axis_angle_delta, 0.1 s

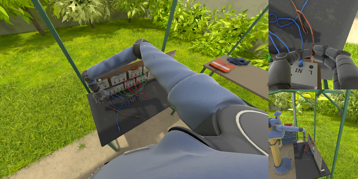R 736 51 122, 5 -8 -100, -15 98 -9, 2, tips 0 -15 159, 15 9 160, -15 11 160. Base. Head -23 49. Camera 131 -33 911, 60 -26 -76, -40 -92 0

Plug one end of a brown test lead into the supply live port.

position: 2.4 0.4 -2.0; rotation: 0.33 -0.51 -0.80 1.1; gripper: 0.0; thumb: 0.0 1.7 -1.2; index: 0.0 -1.4 -0.9; middle: 0.0 -1.6 -0.9
base: 0.0 0.0 0.0
